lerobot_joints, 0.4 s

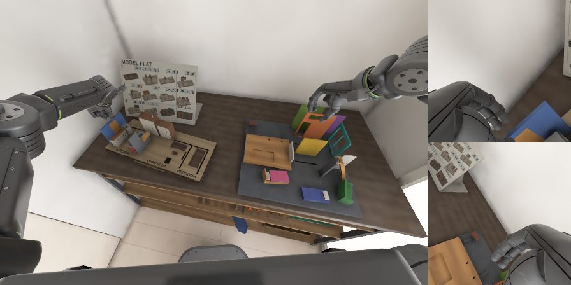R joints 137 84 -121 128 82 -69 35, 443 -310 348, 0 0 -100, 98 17 0, 29, tips 13 19 105, 20 60 105, 6 60 105, -8 34 56, -18 33 50. L joints 91 35 -119 48 68 -65 92, 670 433 159, 1 3 -100, -42 -91 -3, 17, tips 12 -25 105, 20 -54 105, 5 -54 105, -9 -34 55, -18 -33 50. Torso joints 759. Base. Camera 129 -5 642, 61 -3 -79, -6 -100 0
{"right_j1.pos": 137.1, "right_j2.pos": 84.4, "right_j3.pos": -121.1, "right_j4.pos": 127.6, "right_j5.pos": 82.4, "right_j6.pos": -69.1, "right_j7.pos": 35.2, "right_grip.pos": 36, "right_thumb_x.pos": 13.0, "right_thumb_y.pos": 18.5, "right_thumb_z.pos": 104.7, "right_index_x.pos": 20.2, "right_index_y.pos": 60.4, "right_index_z.pos": 105.5, "right_middle_x.pos": 5.6, "right_middle_y.pos": 60.0, "right_middle_z.pos": 105.3, "right_ring_x.pos": -8.0, "right_ring_y.pos": 33.6, "right_ring_z.pos": 55.6, "right_little_x.pos": -17.6, "right_little_y.pos": 32.8, "right_little_z.pos": 49.7, "left_j1.pos": 90.7, "left_j2.pos": 34.7, "left_j3.pos": -119.4, "left_j4.pos": 48.4, "left_j5.pos": 68.4, "left_j6.pos": -64.6, "left_j7.pos": 92.1, "left_grip.pos": 21, "left_thumb_x.pos": 12.3, "left_thumb_y.pos": -24.6, "left_thumb_z.pos": 104.7, "left_index_x.pos": 20.0, "left_index_y.pos": -53.7, "left_index_z.pos": 105.4, "left_middle_x.pos": 5.0, "left_middle_y.pos": -53.8, "left_middle_z.pos": 105.5, "left_ring_x.pos": -8.5, "left_ring_y.pos": -33.5, "left_ring_z.pos": 55.0, "left_little_x.pos": -18.3, "left_little_y.pos": -33.3, "left_little_z.pos": 49.5, "t1.pos": 759.0, "forward.pos": 0.0, "left.pos": 0.0, "turn_left.pos": 0.0}

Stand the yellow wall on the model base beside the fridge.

{"right_j1.pos": 137.0, "right_j2.pos": 84.3, "right_j3.pos": -121.0, "right_j4.pos": 127.6, "right_j5.pos": 82.4, "right_j6.pos": -69.1, "right_j7.pos": 35.2, "right_grip.pos": 36, "right_thumb_x.pos": 13.2, "right_thumb_y.pos": 19.0, "right_thumb_z.pos": 104.7, "right_index_x.pos": 20.2, "right_index_y.pos": 59.7, "right_index_z.pos": 105.5, "right_middle_x.pos": 5.5, "right_middle_y.pos": 59.6, "right_middle_z.pos": 105.3, "right_ring_x.pos": -8.0, "right_ring_y.pos": 33.6, "right_ring_z.pos": 55.8, "right_little_x.pos": -17.4, "right_little_y.pos": 32.8, "right_little_z.pos": 49.7, "left_j1.pos": 95.2, "left_j2.pos": 30.2, "left_j3.pos": -119.6, "left_j4.pos": 56.0, "left_j5.pos": 69.9, "left_j6.pos": -70.5, "left_j7.pos": 96.5, "left_grip.pos": 23, "left_thumb_x.pos": 12.3, "left_thumb_y.pos": -24.3, "left_thumb_z.pos": 104.7, "left_index_x.pos": 20.0, "left_index_y.pos": -53.9, "left_index_z.pos": 105.4, "left_middle_x.pos": 5.0, "left_middle_y.pos": -54.6, "left_middle_z.pos": 105.5, "left_ring_x.pos": -8.5, "left_ring_y.pos": -33.5, "left_ring_z.pos": 55.1, "left_little_x.pos": -18.1, "left_little_y.pos": -33.3, "left_little_z.pos": 49.6, "t1.pos": 758.9, "forward.pos": 0.1, "left.pos": 0.1, "turn_left.pos": 0.0}
